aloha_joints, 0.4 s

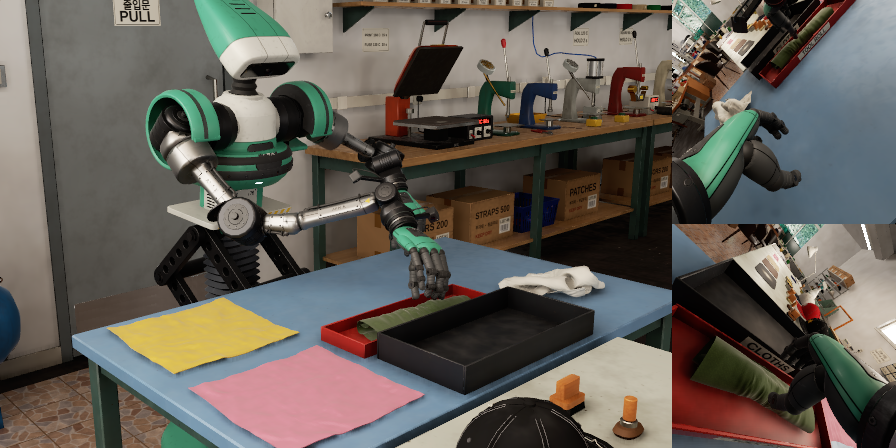R joints 54 4 -34 67 -17 -74 44, 702 -135 65, 21 -26 -94, 93 -25 27, 55, tips 14 12 124, 21 82 125, 4 82 125, -13 82 121, -28 84 110. L joints 34 58 -42 130 41 -69 36, 438 144 54, 1 -1 -100, -92 39 -1, 60, tips 15 -9 124, 24 -84 125, 6 -84 125, -10 -40 66, -21 -39 59. Torso joints 247. Base. Camera 1519 -1347 555, -64 73 -23, 76 65 -1
[0.597, 1.006, -0.733, 2.269, 0.714, -1.199, 0.620, 0.63, 0.015, -0.009, 0.124, 0.024, -0.084, 0.125, 0.006, -0.084, 0.125, -0.010, -0.040, 0.066, -0.021, -0.039, 0.059, 0.937, 0.068, -0.600, 1.168, -0.301, -1.297, 0.761, 0.57, 0.014, 0.012, 0.124, 0.021, 0.082, 0.125, 0.004, 0.082, 0.125, -0.013, 0.082, 0.121, -0.028, 0.084, 0.110, 0.247, 0.000, 0.000, 0.000]

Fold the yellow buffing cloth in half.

[0.597, 1.006, -0.733, 2.270, 0.714, -1.199, 0.620, 0.63, 0.015, -0.009, 0.124, 0.024, -0.085, 0.125, 0.006, -0.085, 0.125, -0.010, -0.041, 0.066, -0.022, -0.039, 0.059, 0.950, 0.070, -0.588, 1.207, -0.290, -1.340, 0.731, 0.58, 0.015, 0.011, 0.124, 0.021, 0.082, 0.125, 0.004, 0.082, 0.125, -0.013, 0.083, 0.121, -0.027, 0.085, 0.110, 0.247, 0.000, 0.000, 0.000]
